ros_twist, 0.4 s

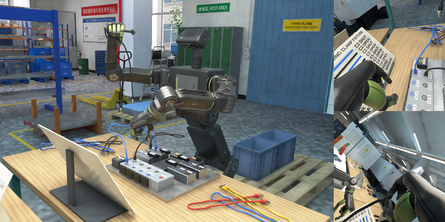R 495 -70 600, 40 59 -70, 27 65 71, 0, tips 17 34 107, 19 50 108, 7 45 63, -10 43 56, -22 42 51. L 605 220 230, -23 -19 -95, -64 77 0, 15, tips 15 -26 124, 15 -68 126, 6 -43 74, -10 -40 66, -21 -39 60. Base. Camera 1358 1113 612, -69 -69 -23, -71 70 3

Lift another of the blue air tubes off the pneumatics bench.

right_twist: {linear: {x: 0.000, y: 0.000, z: 0.000}, angular: {x: 0.00, y: 0.00, z: 0.00}}
right_gripper: {position: 0.000}
right_thumb: {thumb_x: 0.000, thumb_y: 0.000, thumb_z: 0.000}
right_index: {index_x: 0.000, index_y: 0.000, index_z: 0.000}
right_middle: {middle_x: 0.000, middle_y: 0.000, middle_z: 0.000}
right_ring: {ring_x: 0.000, ring_y: 0.000, ring_z: 0.000}
right_little: {little_x: 0.000, little_y: 0.000, little_z: 0.000}
left_twist: {linear: {x: 0.000, y: 0.000, z: 0.000}, angular: {x: 0.00, y: 0.00, z: 0.00}}
left_gripper: {position: 0.015}
left_thumb: {thumb_x: 0.000, thumb_y: 0.000, thumb_z: 0.000}
left_index: {index_x: 0.000, index_y: 0.000, index_z: 0.000}
left_middle: {middle_x: 0.000, middle_y: 0.000, middle_z: 0.000}
left_ring: {ring_x: 0.000, ring_y: 0.000, ring_z: 0.000}
left_little: {little_x: 0.000, little_y: 0.000, little_z: 0.000}
cmd_vel: {linear: {x: 0.000, y: 0.000}, angular: {z: 0.000}}
